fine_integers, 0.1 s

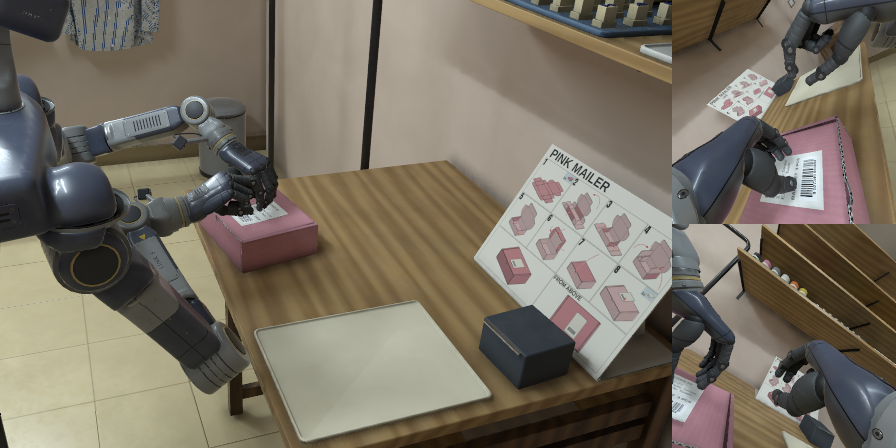R 453 31 954, 86 -7 -50, 50 -7 87, 16, tips 15 31 124, 24 62 125, 6 63 125, -10 40 66, -21 40 60. L 517 141 884, 13 -28 -95, -40 87 -31, 29, tips 9 -17 126, 21 -61 125, 4 -60 126, -12 -61 122, -28 -63 109. Base. Camera -92 -1077 1596, 49 72 -49, 84 -53 5
45256,3063,95363,16651,14831,8851,1648,1491,3100,12425,2427,6230,12497,615,6266,12494,-991,4015,6618,-2110,3951,5967,51692,14082,88445,-6463,29694,-4673,2881,885,-1665,12579,2108,-6053,12540,394,-6040,12550,-1236,-6094,12194,-2797,-6309,10944,0,0,0

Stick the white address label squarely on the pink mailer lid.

45304,3101,95290,16661,14799,8814,1602,1493,3179,12382,2444,6221,12498,612,6251,12518,-997,4013,6599,-2124,3956,5932,49512,14109,87988,-6339,29777,-4688,1318,1476,-3181,12454,2108,-6040,12592,395,-6035,12553,-1238,-6089,12196,-2791,-6306,10946,-23,-15,-4
